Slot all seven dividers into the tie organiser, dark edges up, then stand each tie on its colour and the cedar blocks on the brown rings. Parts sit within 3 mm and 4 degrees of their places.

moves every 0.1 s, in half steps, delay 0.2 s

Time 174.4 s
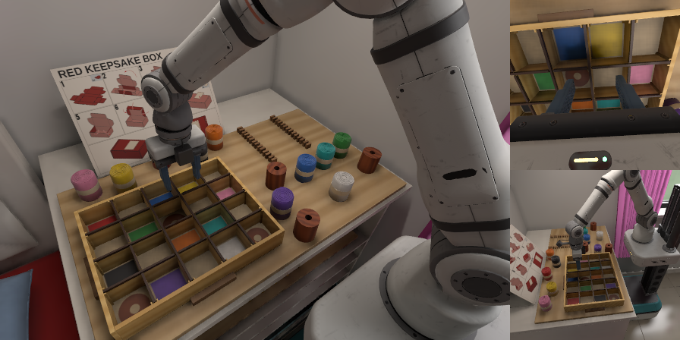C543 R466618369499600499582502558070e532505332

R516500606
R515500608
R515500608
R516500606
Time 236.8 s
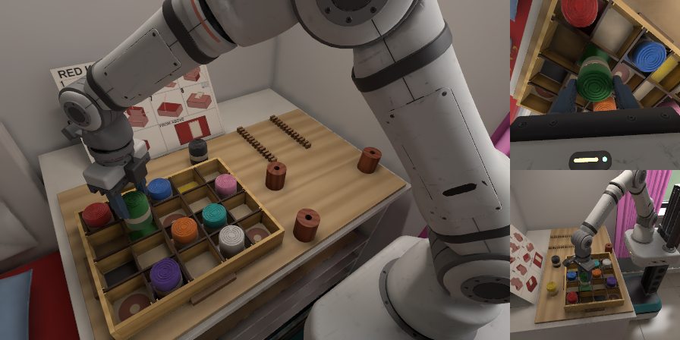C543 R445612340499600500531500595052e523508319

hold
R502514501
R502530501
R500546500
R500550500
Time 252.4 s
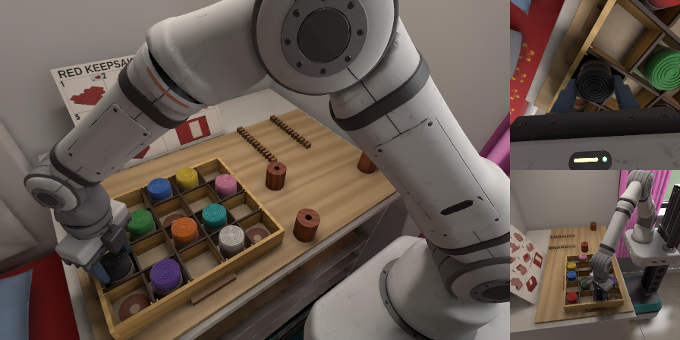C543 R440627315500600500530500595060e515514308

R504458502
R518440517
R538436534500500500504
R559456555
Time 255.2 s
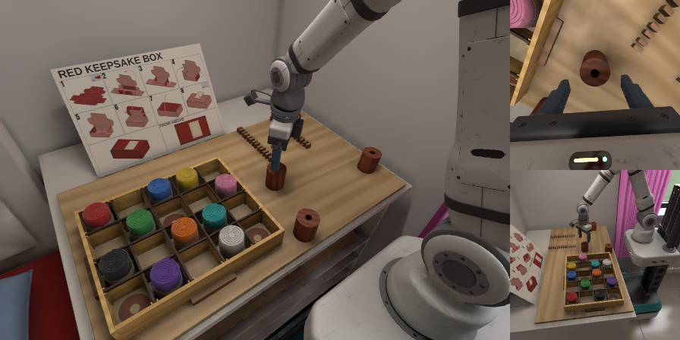C543 R523619389500600500530500595076e561493336

R497526501
R498538499
R498540499
R501532498
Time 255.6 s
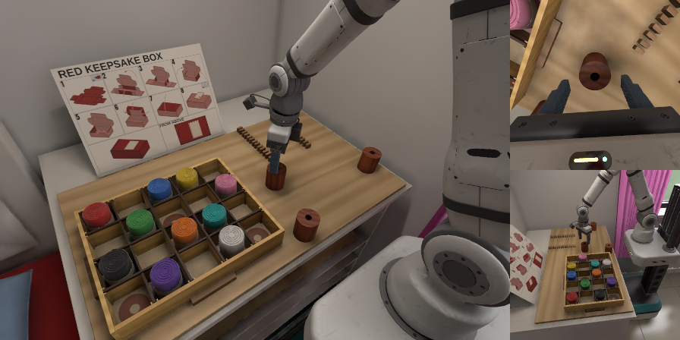C543 R522624389500600501530500595076e558495339

R500520500500500500460
R500510500500500500460
R500506500500500500460
R500502500500500500460
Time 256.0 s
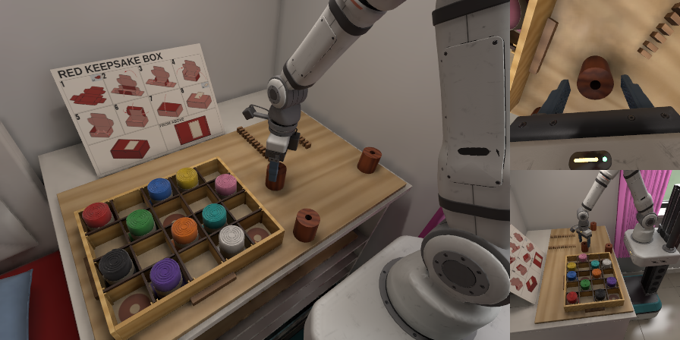C543 R522629389500600500530500595072e556497342

R500500500500500500460
R500498500500500500460
R500500500500500500490
R500500500500500500490
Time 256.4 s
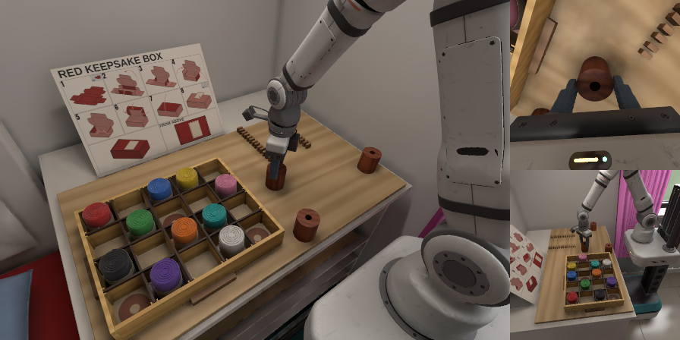C543 R522629389500600500530500595053e556498342

R501498498500500500490
hold
R500500500
hold
R500496500
R500478500
R498456499
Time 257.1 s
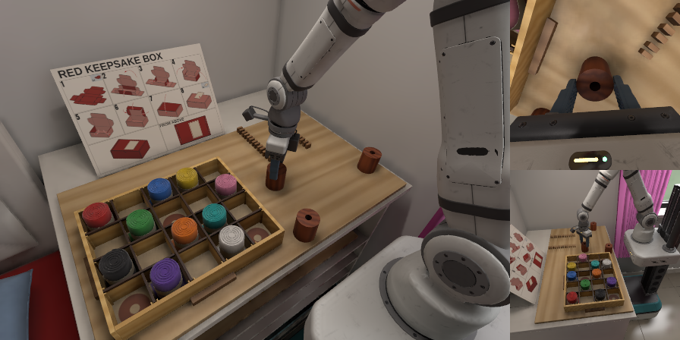C543 R522629389500600500530500595053e556497342

R489428492
R473412483
R449420468
R428442457
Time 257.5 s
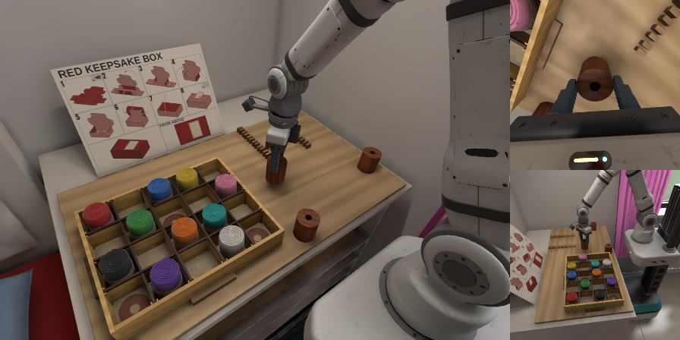C543 R520618388500600501530499595053e561493333

R414468449
R408488444
R407498441499502502500
R407500441
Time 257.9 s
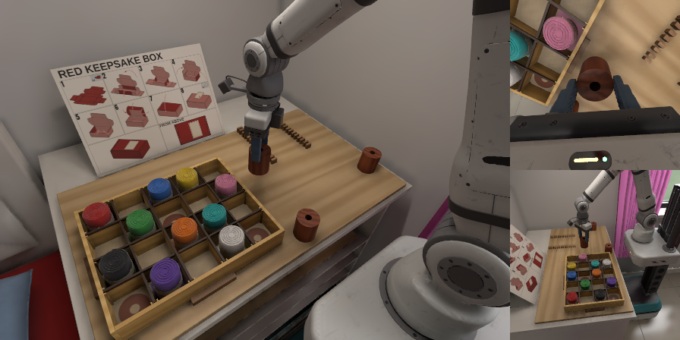C543 R504607378500600501530499595053e557492327

R406502443
R406506443
R406510443
R410512443
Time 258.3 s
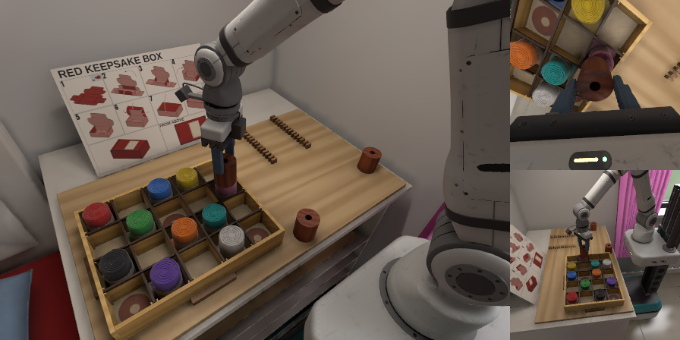C543 R484607365500600501531500595053e546495325

R418518449
R431520459
R453518470
R473512483
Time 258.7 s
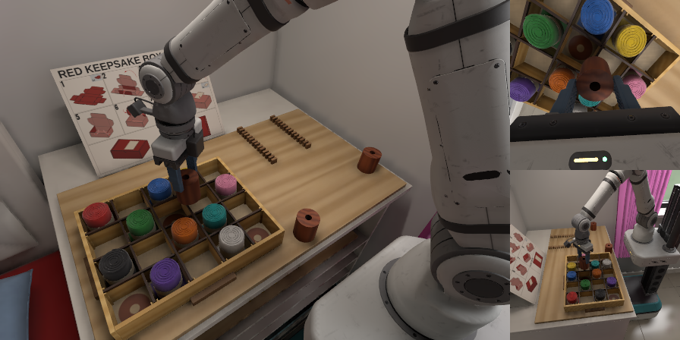C543 R465610354500600500531500595053e535501323

R488504493
hold
hold
R503500499
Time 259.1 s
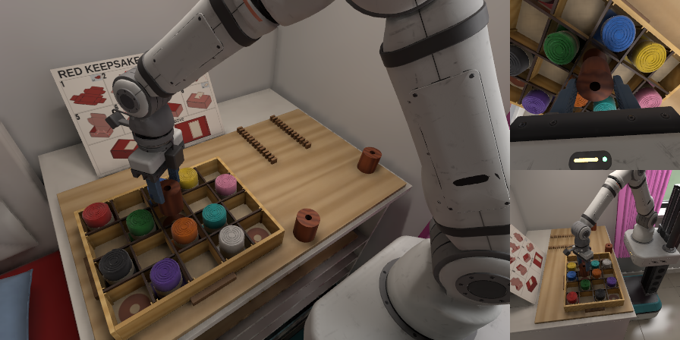C543 R459612351499600500531500595053e532502323

R503502499
R500514500
R500530500500498500500
R500546500
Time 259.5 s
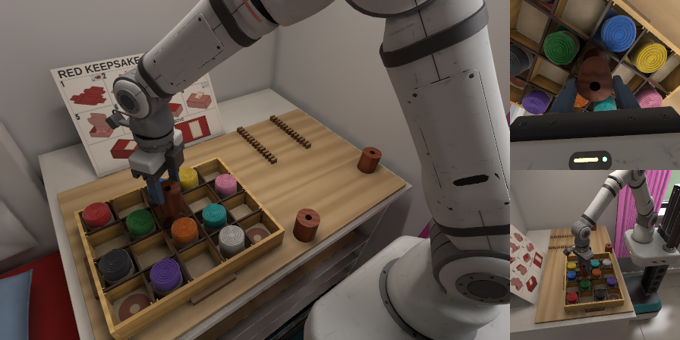C543 R459614351499600500531500595053e531503323

R500552500
R500546500
R500534500
R501524498
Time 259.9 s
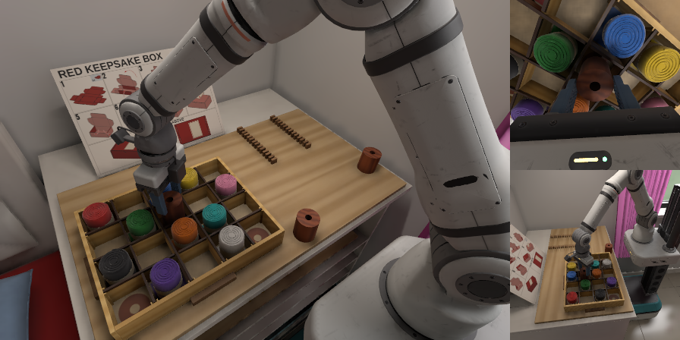C543 R459624351499600500530500595053e527507324

R501518498
hold
R500502500
hold
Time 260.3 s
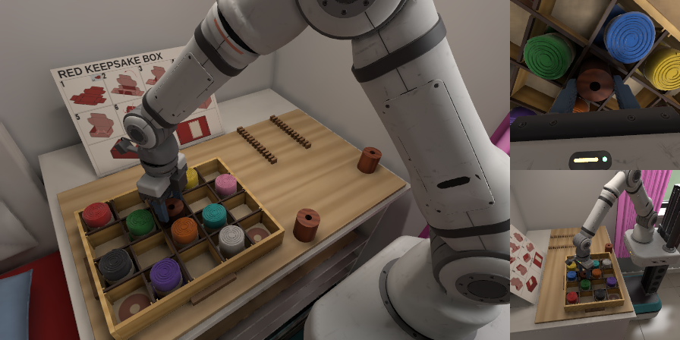C543 R459628351499600500530500595053e525508325

hold
R500500500500500500519
R500498500
R500494500
R500490500
R502476501500502500500
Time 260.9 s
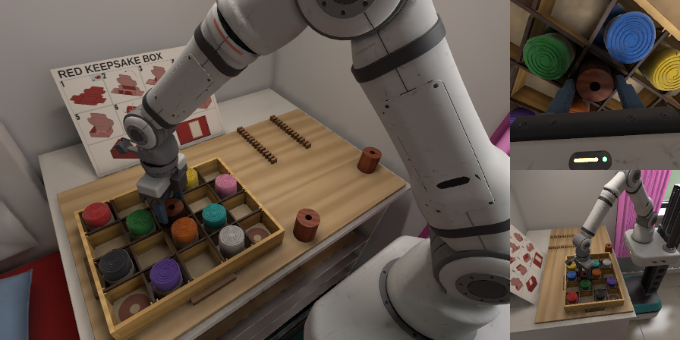C543 R459628351499600500530500595070e525508325

R507460504500504500504
R531448514500506500500
R559448525500510500500
R580466536500512500500
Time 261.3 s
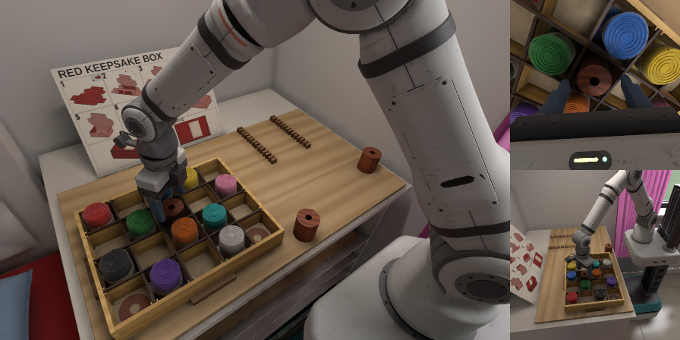C543 R461621351499600500532500595076e530504324

R594486541501512498500
R597498543499510497500
R597500543498510499500
R597500543500510500500
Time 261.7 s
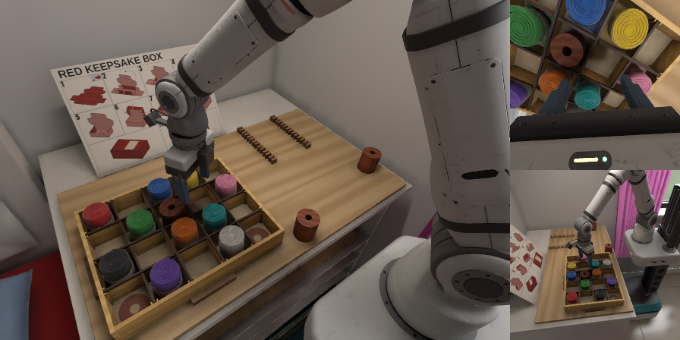C543 R479616359500600500540500592076e543497325

R599500544501510498500
R599500544501510498500
R597500543501510498500
R597498543501510498500
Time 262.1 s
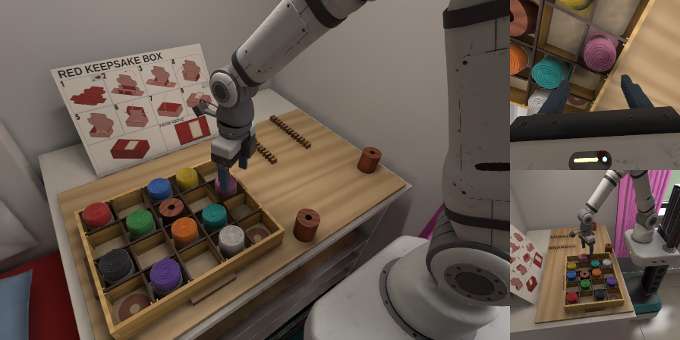C543 R500616368500600500546500589076e555492327

R597498543500510500500
R597500543500510500500
R596500545501510498500
R596500545501510498500
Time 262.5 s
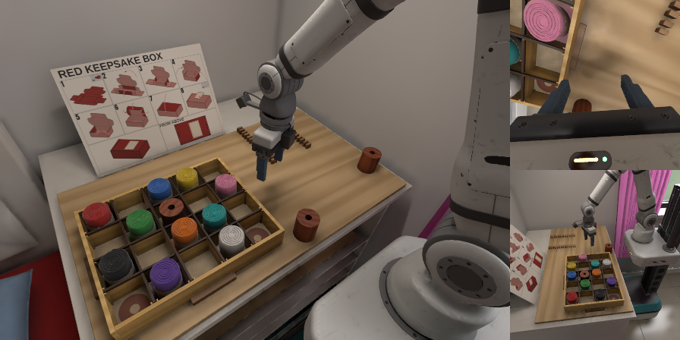C543 R521615378499600500553501585076e565490328

R599500544501510498500
R599500544501510498500
R596500545501510498500
R596500545501510498500
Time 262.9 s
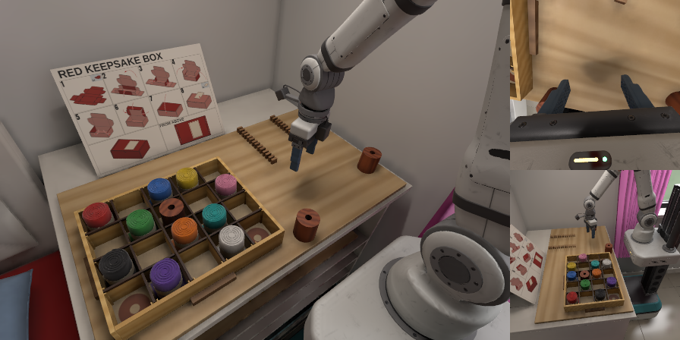C543 R543616387499600500559500581076e572489330

R596500545501510498500
R598500546501510498500
R598500546500508500500
R598502546500508500500
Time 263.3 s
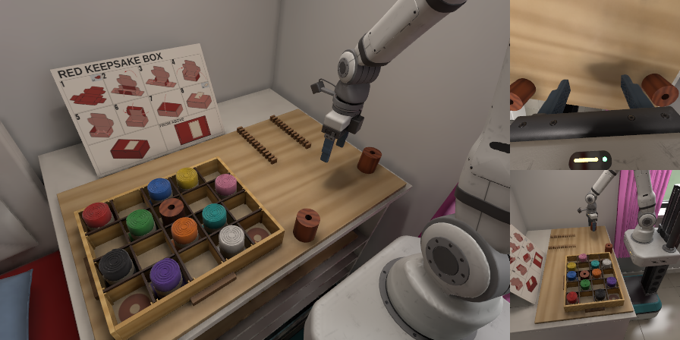C543 R564616396500600500565500576076e579490334

R594506544501508498500
R585510541501508498500
R571510536501508498500
R550510525501508498500
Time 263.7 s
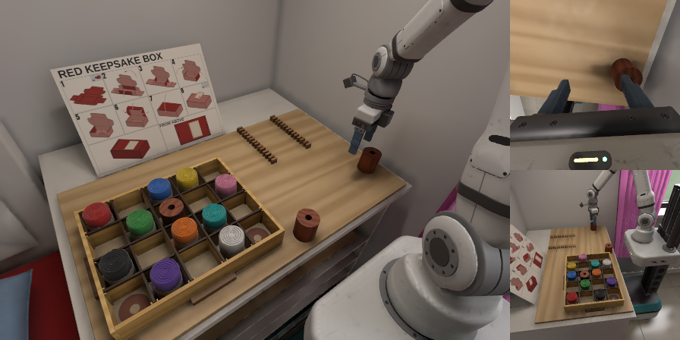C543 R585617405499600500570500572076e586492341

R528510515501506498500
R512506507
hold
hold
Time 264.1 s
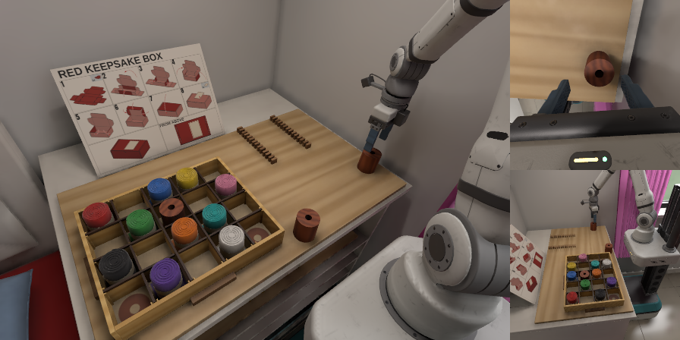C543 R594619410500600500573500568076e589494345

hold
hold
R501512503
R503526504500502500500
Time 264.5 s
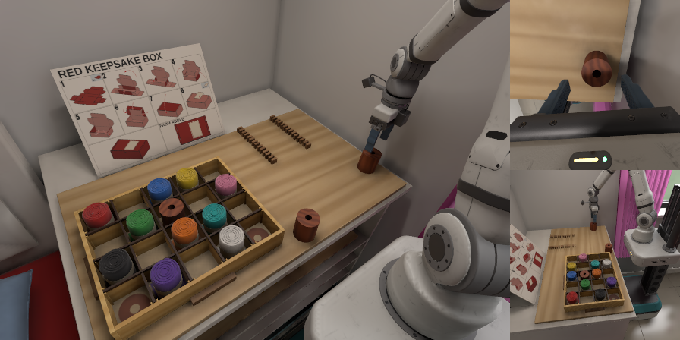C543 R595619410500600501573499568076e589494345

R503538504
R502540501
R501532498
R500520500500500500460
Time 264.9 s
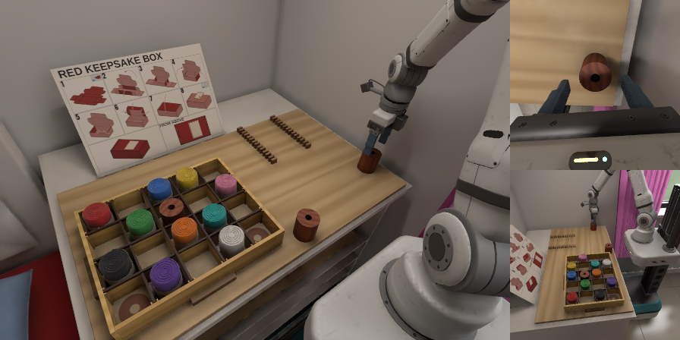C543 R595625410500600501574500567076e590497350

R500510500500500500460
R500506500500500500460
R500502500500500500460
R500500500500500500460
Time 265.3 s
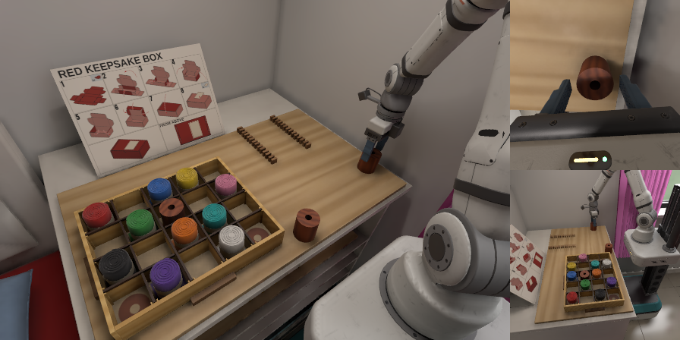C543 R595629410500600500574500567063e590498352

R500500500500500500490
R500500500500500500490
R501500498500500500490
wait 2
R500500500
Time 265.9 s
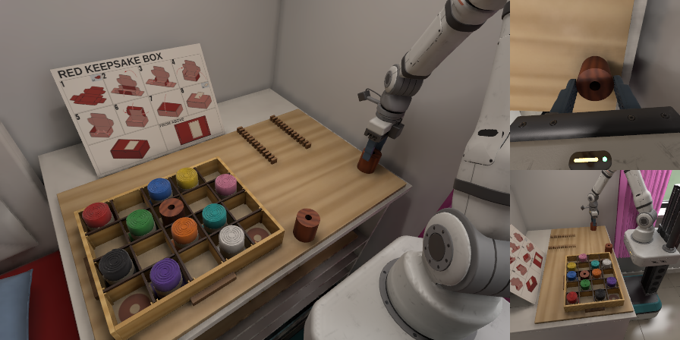C543 R595629410500600500574500567053e590498352

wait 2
R500478500500498500500
R496456498500496500500
R486430488500492500500
R471416478500486500500
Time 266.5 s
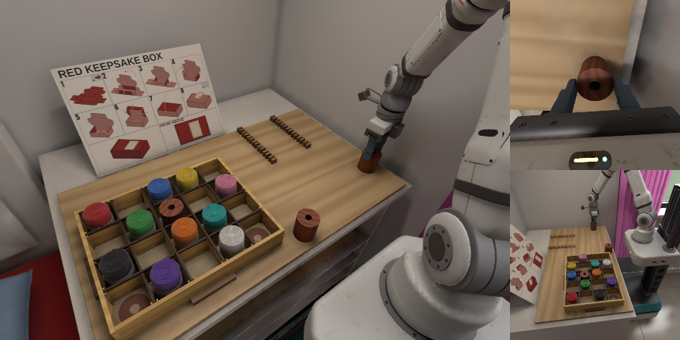C543 R595626410500600500573500568053e590496349

R449430459500484500500
R431456442500484500500
R421480435500486500500
R419494431499486502500
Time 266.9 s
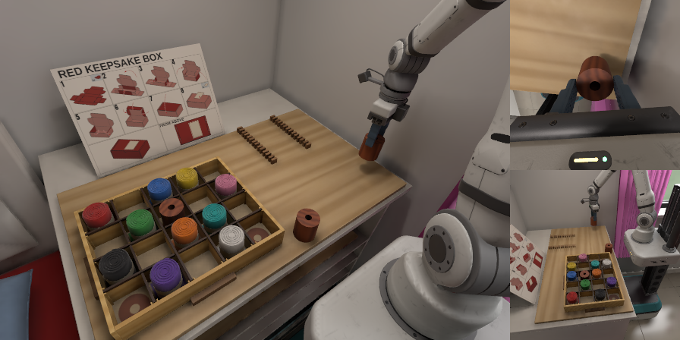C543 R587611404500600501566499575053e585489333

R417500430499486502500
R414500431499488502500
R414500431499488502500
R417500430497486501500
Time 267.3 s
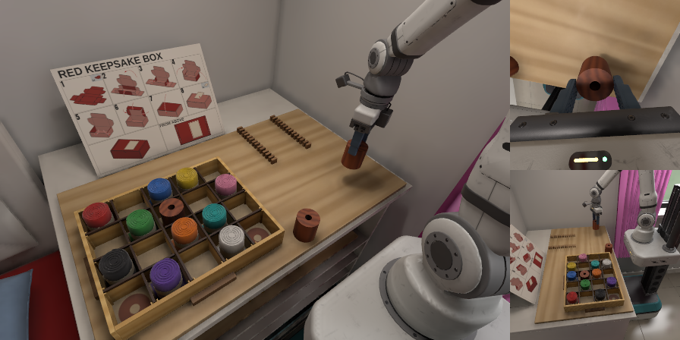C543 R569610389500600501558499581053e581486322

R417500430497486501500
R414500431499488502500
R414502431499488502500
R416500432499488502500
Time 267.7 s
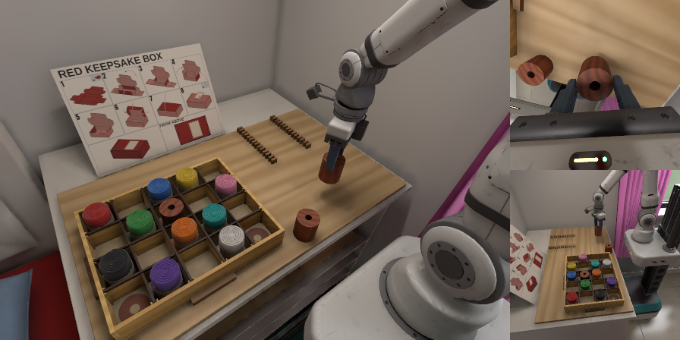C543 R550610374500600500550500587053e579485315

R416500432499488502500
R414502431499488502500
R414504431499490502500
R416506432499490502500
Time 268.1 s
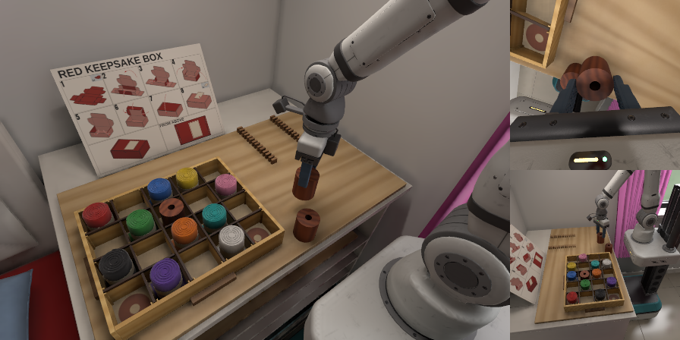C543 R532610360500600501542499591053e576485312

R424510439499488502500
R434512449499488502500
R455512465497492501500
R473508479498494499500
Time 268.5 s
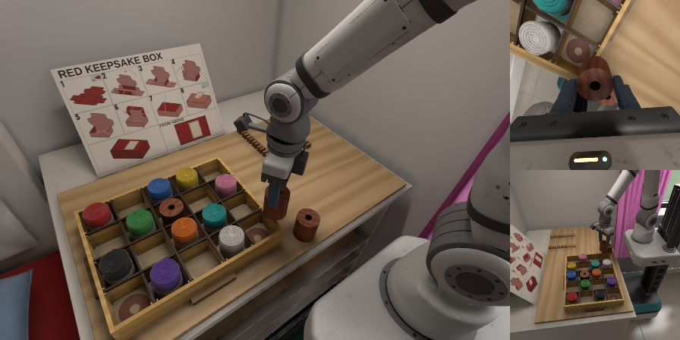C543 R515611346500600501534500594053e569486312

R487504491500496500500
hold
hold
hold
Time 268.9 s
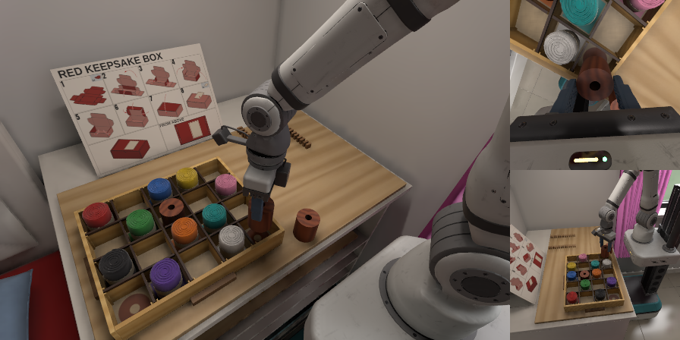C543 R510613342500600500530500595053e566486312

R502516501
R502532501
R499546502
R499550502
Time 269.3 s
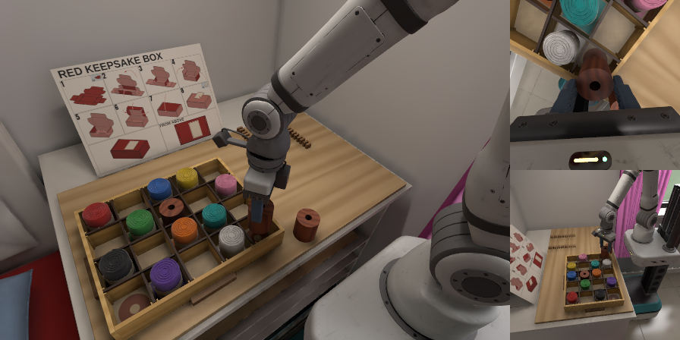C543 R510616342500600500530500595053e563487313

R500546500
R500536500
R501524498
R501516498
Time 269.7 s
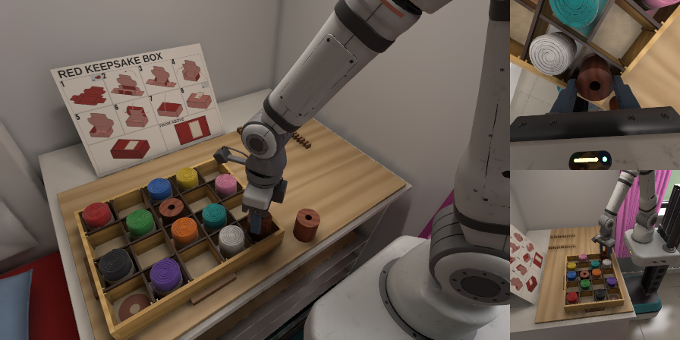C543 R510626342500600500530500595053e555490318

R500508500
hold
hold
R500500500500500500519
hold
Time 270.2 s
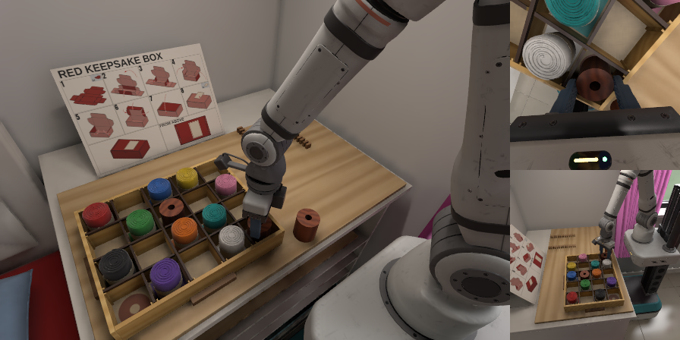C543 R510628342500600500530500595053e554491319

R500496500
R500490500
R500476500498500499500
R506462501498500495500
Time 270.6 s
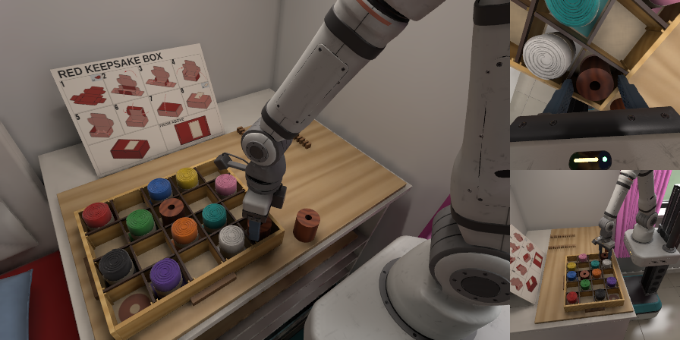C543 R510627342500600500530500595072e554490318

R528448506496500486500
R554444509493500478504
R580464516493500476500
R594490519493500478500
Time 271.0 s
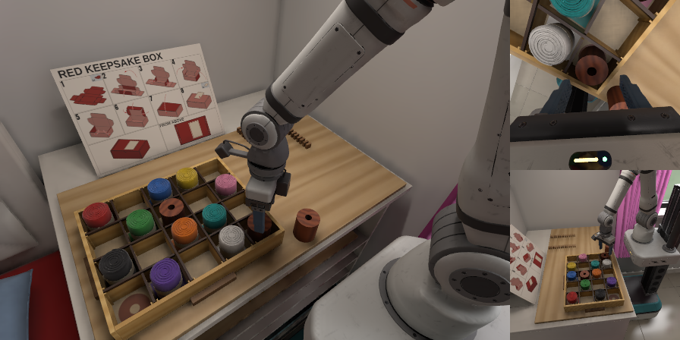C543 R516617343509600497530500595072e562488315

R590506519494500481500
R577510514494500481500
R553512511497500485500
R533510506499500490500
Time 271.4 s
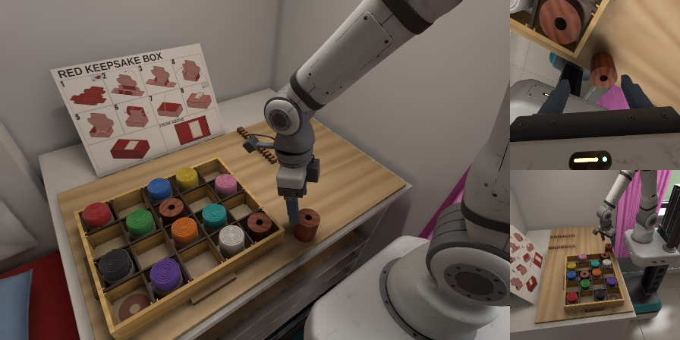C543 R534617347523597492530501595076e566487316

R515504501498500495500
R504502500
hold
hold
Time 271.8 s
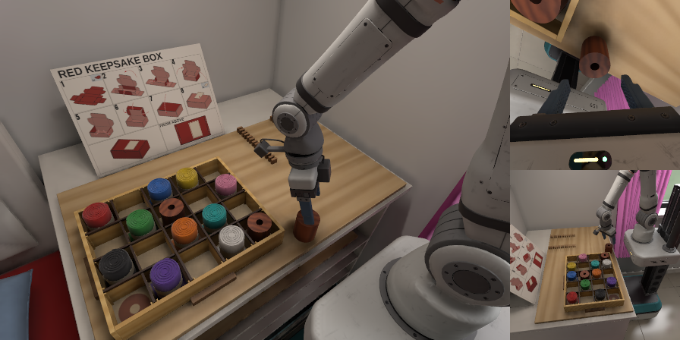C543 R539618347528596491530501595076e566487318

R500512500
R497526501501500498500
R497536501
R499540502
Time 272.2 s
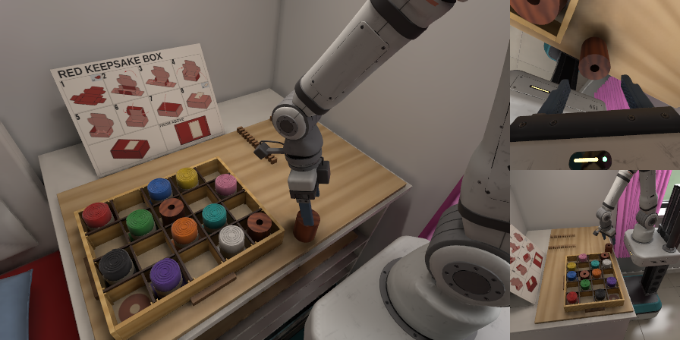C543 R539621348528596491530500595076e563488320

R500532500
R500520500502500501460
R501510498502500501460
R501506498500500500460
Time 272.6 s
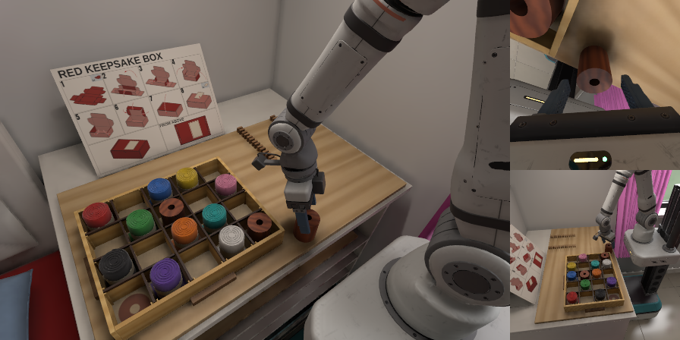C543 R538628348528596491530500595076e557491324

hold
R499500502500500500460
R500498500500500500460
R500500500500500500490
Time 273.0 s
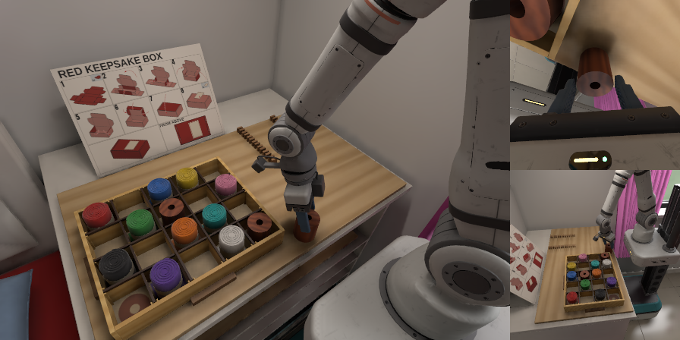C543 R538629348528596491530500595054e557491325

R500500500500500500490
R500500500500500500490
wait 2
R500480500
R498456499
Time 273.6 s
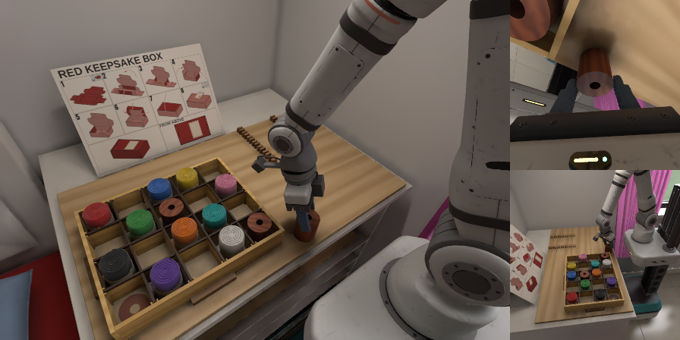C543 R538629348528596491530500595053e557491325

R492430494
R480414487
R458416477
R438430467
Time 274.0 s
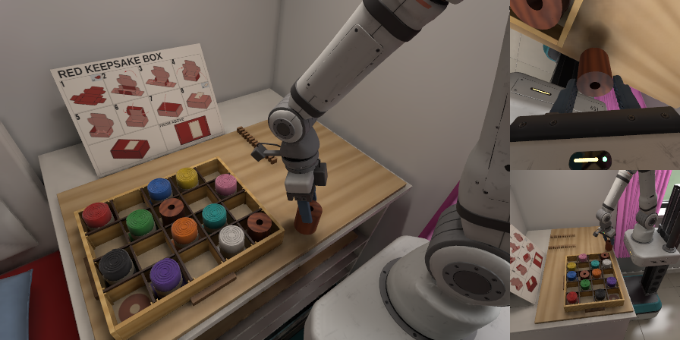C543 R536615346528596492530499595053e567487316

R421456457
R412478453
R407492450
R405498449
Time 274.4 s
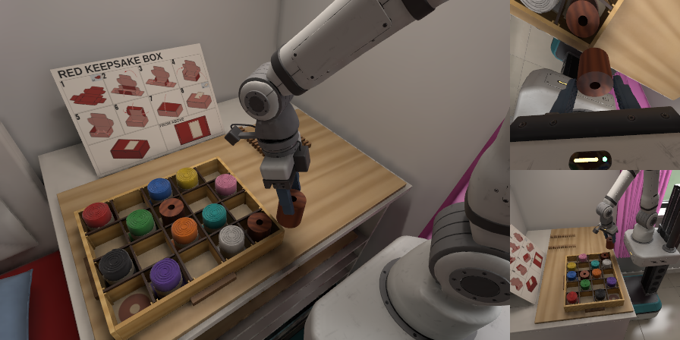C543 R520604338529595492530499595053e566486312

R406502447
R408502448
R407502450
R405502449
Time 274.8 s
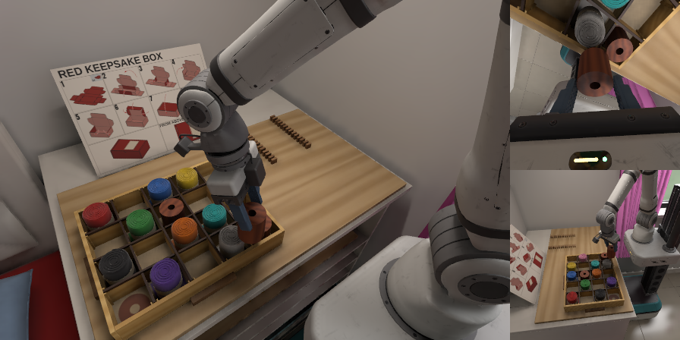C543 R500604327529595492530499595053e553490311

R405504449
R407502450
R407502450
R407502450
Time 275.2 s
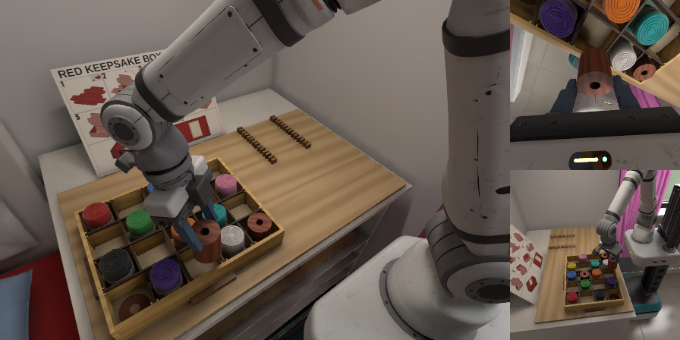C543 R480604316529595491530500595053e539496309

R408504448499500502500
R411508450
R425524458
R444538470
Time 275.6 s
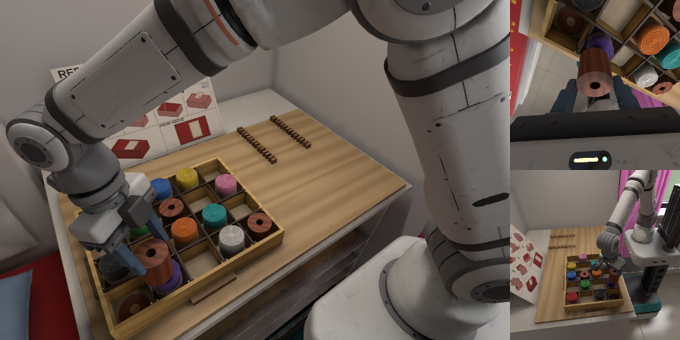C543 R460604305528596491530500595053e525505305

R467536482
R486526492
R496512498
hold
